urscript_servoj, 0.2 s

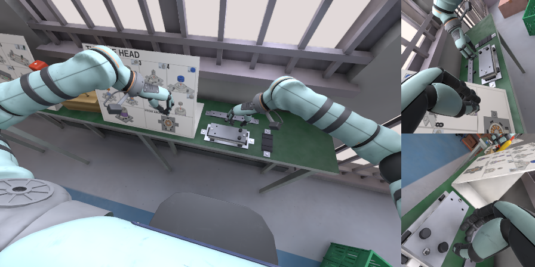R joints 62 41 -56 98 100 -70 -5, 472 -26 846, 0 0 -100, 10 100 0, 21, tips 13 23 104, 20 56 105, 6 57 105. L joints 36 80 -24 130 108 -69 13, 401 214 944, 0 0 -100, -50 86 0, 0, tips 13 -35 105, 20 -42 105, 6 -42 106. Torso joints 218. Base. Head 14 52. Camera 144 19 1323, 47 15 -87, 24 -97 -4
servoj([1.0869, 0.7154, -0.9752, 1.7156, 1.7441, -1.2272, -0.0930]) # right
rq_move(188) # right
set_thumb([0.013, 0.023, 0.104]) # right
set_index([0.020, 0.056, 0.105]) # right
set_middle([0.006, 0.057, 0.105]) # right
servoj([0.6325, 1.3932, -0.4234, 2.2768, 1.8800, -1.2123, 0.2341]) # left
rq_move(255) # left
set_thumb([0.013, -0.035, 0.105]) # left
set_index([0.020, -0.042, 0.105]) # left
set_middle([0.006, -0.042, 0.106]) # left
set_torso([0.218])
set_base([0.000, 0.000, 0.0000])
set_head([0.2446, 0.9082])

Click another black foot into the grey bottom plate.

servoj([1.0923, 0.7003, -0.9550, 1.6157, 1.7312, -1.2052, -0.1599]) # right
rq_move(189) # right
set_thumb([0.013, -0.040, 0.103]) # left
set_index([0.020, -0.040, 0.105]) # left
set_middle([0.005, -0.040, 0.104]) # left
